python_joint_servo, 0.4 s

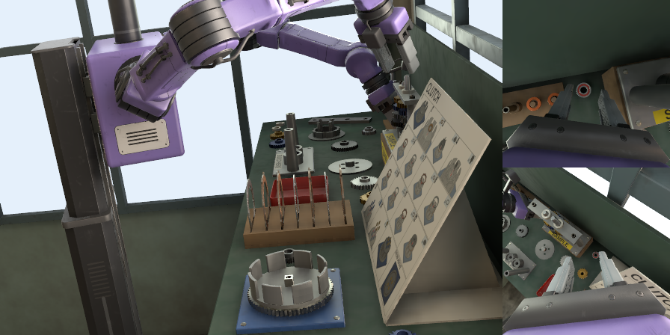R joints 145 60 48 96 96 78 -28, 574 -302 1105, 42 27 -87, 55 -84 0, 48. L joints 101 7 56 56 102 47 -4, 701 2 882, 41 -30 -86, -59 -81 1, 48. Torso joints 705. Base. Camera 84 -1526 1341, 13 94 -30, 98 -17 -13
right.servo_j([2.531, 1.052, 0.830, 1.679, 1.676, 1.354, -0.496])
right.gripper.move(0.048)
left.servo_j([1.762, 0.121, 0.985, 0.984, 1.783, 0.817, -0.076])
left.gripper.move(0.048)
torso.move(0.705)
base.move(0.000, 0.000, 0.000)

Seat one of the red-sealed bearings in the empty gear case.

right.servo_j([2.463, 1.079, 0.752, 1.821, 1.422, 1.047, 0.122])
left.servo_j([1.727, 0.055, 0.943, 0.916, 1.740, 0.760, 0.092])
